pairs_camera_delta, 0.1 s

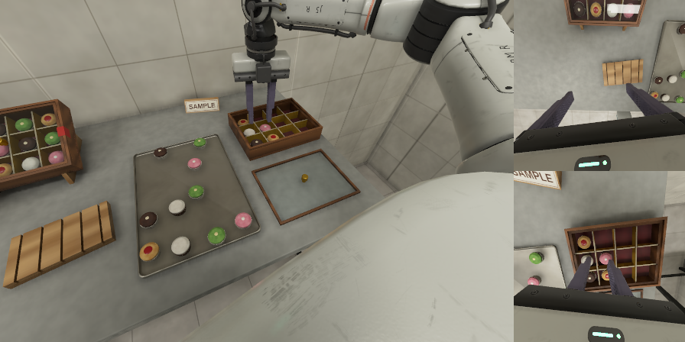R 9 -153 588, 0 65 76, 99 -12 10, 40. L -469 54 228, 0 65 76, 83 -42 36, 128. Head -33 49. Camera 410, 0 -65 -76

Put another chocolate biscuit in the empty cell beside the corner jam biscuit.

R: position x=-47 y=+4 z=-19 rotation rx=+1.2 ry=+0.0 rz=+0.0 | L: position x=+0 y=+0 z=+0 rotation rx=+0.0 ry=+0.1 rz=+0.1
